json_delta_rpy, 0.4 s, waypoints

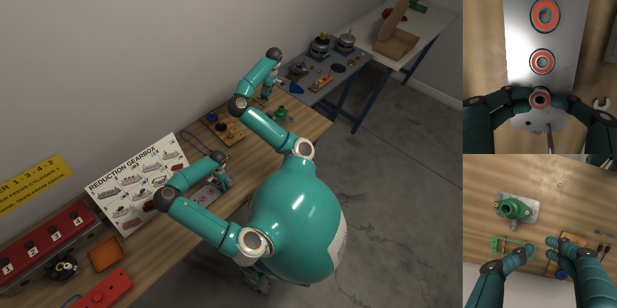R 360 -499 257, 0 0 -100, 0 100 0, 17, tips 0 -18 146, 12 16 146, -12 16 146. L 371 -35 21, -1 0 -100, 96 -28 -1, 25, tips 0 23 129, 12 -20 130, -12 -19 130. Base. Camera 10 514 1195, 28 -52 -81, -87 -50 2

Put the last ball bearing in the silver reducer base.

{"right": {"position": {"x": 0.0, "y": 0.0, "z": -0.1}, "thumb": {"thumb_x": 0.0, "thumb_y": -0.1, "thumb_z": 0.2}, "index": {"index_x": 0.0, "index_y": 0.2, "index_z": 0.3}, "middle": {"middle_x": 0.0, "middle_y": 0.2, "middle_z": 0.3}}, "left": {"position": {"x": -0.3, "y": 0.1, "z": -0.9}, "grip": 0.26, "thumb": {"thumb_x": 0.0, "thumb_y": 3.2, "thumb_z": 0.0}, "index": {"index_x": 0.0, "index_y": -4.3, "index_z": -0.3}, "middle": {"middle_x": 0.0, "middle_y": -4.3, "middle_z": -0.3}}, "base": {"forward": -0.1, "left": -0.4, "turn_left": 0.0}}
